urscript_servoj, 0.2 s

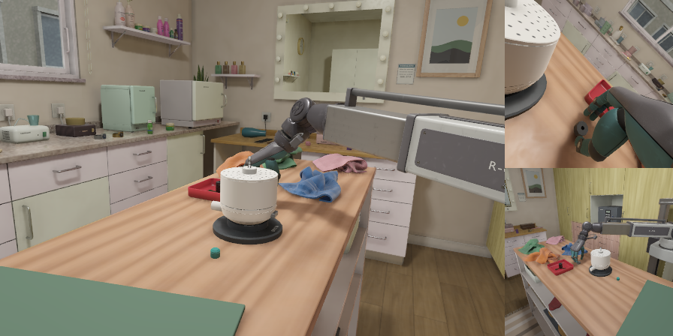R joints 36 94 177 28 -69 -51, 686 -352 33, 0 -1 -100, 98 19 0, 39, tips 15 20 122, 24 74 123, 6 74 123, -9 31 78, -18 32 70. Torso joints 554. Base. Camera 368 434 284, 39 -90 -22, -92 -40 3
servoj([0.6301, 1.6444, 0.177, 0.4866, -1.2055, -0.8928])
rq_move(148)
set_thumb([0.015, 0.020, 0.122])
set_index([0.024, 0.074, 0.123])
set_middle([0.006, 0.074, 0.123])
set_ring([-0.009, 0.031, 0.078])
set_little([-0.018, 0.032, 0.070])
set_torso([0.554])
set_base([0.000, 0.000, 0.0000])

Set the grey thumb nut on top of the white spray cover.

servoj([0.6292, 1.6248, 0.176, 0.4898, -1.1870, -0.9021])
rq_move(187)
set_thumb([0.015, 0.029, 0.122])
set_index([0.024, 0.065, 0.123])
set_middle([0.006, 0.066, 0.123])
set_ring([-0.009, 0.031, 0.077])
set_little([-0.018, 0.032, 0.071])
